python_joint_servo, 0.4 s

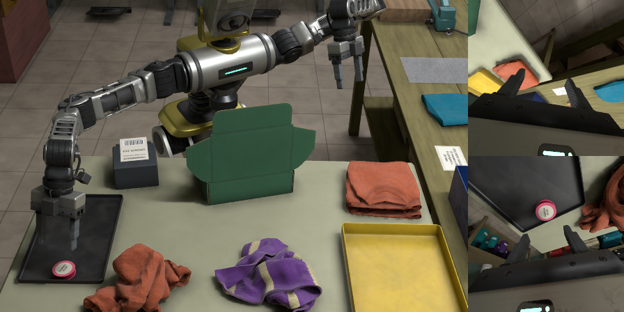R joints 102 74 -86 53 -106 86 -155, 452 -674 901, 23 -25 -94, 73 68 0, 68. L joints 151 68 -110 129 -68 95 -106, 332 255 1002, 34 0 -94, -24 97 -9, 80. Torso joints 251. Base. Camera 1613 -892 1916, -71 42 -57, 51 86 0
right.servo_j([1.777, 1.287, -1.495, 0.931, -1.843, 1.509, -2.706])
right.gripper.move(0.068)
left.servo_j([2.634, 1.194, -1.928, 2.254, -1.179, 1.651, -1.851])
left.gripper.move(0.080)
torso.move(0.251)
base.move(0.000, 0.000, 0.000)

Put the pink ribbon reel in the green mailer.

right.servo_j([1.683, 1.312, -1.502, 0.949, -1.775, 1.403, -2.787])
right.gripper.move(0.080)
